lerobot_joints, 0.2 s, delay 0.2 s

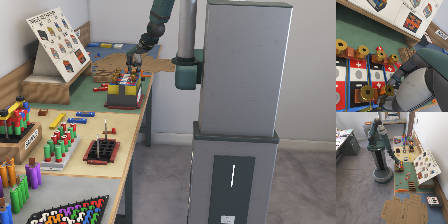R joints -48 36 123 -18 -1, 386 384 953, 2 0 -100, 66 75 1, 13, tips 16 27 124, 15 66 125, 7 45 74. Torso joints 746. Base. Camera -1255 207 1431, 93 1 -37, 3 -100 4
{"j1.pos": -48.0, "j2.pos": 36.5, "j3.pos": 123.5, "j4.pos": -17.5, "j5.pos": -1.1, "grip.pos": 14, "thumb_x.pos": 16.1, "thumb_y.pos": 27.5, "thumb_z.pos": 124.0, "index_x.pos": 14.9, "index_y.pos": 65.9, "index_z.pos": 124.8, "middle_x.pos": 6.6, "middle_y.pos": 45.2, "middle_z.pos": 73.5, "t1.pos": 746.1, "forward.pos": 0.0, "left.pos": 0.0, "turn_left.pos": 0.0}

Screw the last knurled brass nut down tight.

{"j1.pos": -48.0, "j2.pos": 36.4, "j3.pos": 123.5, "j4.pos": -17.5, "j5.pos": -1.1, "grip.pos": 5, "thumb_x.pos": -1.1, "thumb_y.pos": 33.6, "thumb_z.pos": 124.1, "index_x.pos": 31.7, "index_y.pos": 59.7, "index_z.pos": 124.9, "middle_x.pos": 6.6, "middle_y.pos": 45.2, "middle_z.pos": 73.4, "t1.pos": 746.1, "forward.pos": 0.0, "left.pos": 0.0, "turn_left.pos": 0.0}
